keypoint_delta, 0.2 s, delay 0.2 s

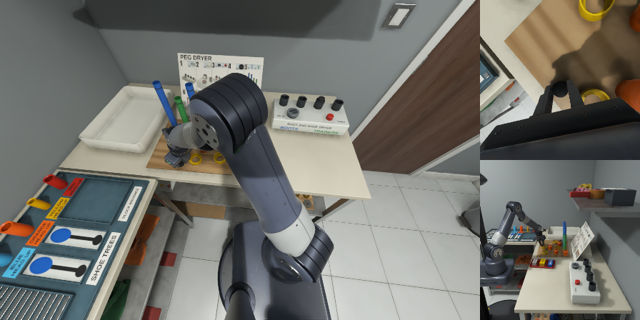R -266 614 403, -30 94 17, 50 0 87, 30. Base. Head 0 56. Camera 643, 0 83 56, 100 0 0

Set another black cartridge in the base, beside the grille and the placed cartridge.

R508473504502499504498499496 B500500500
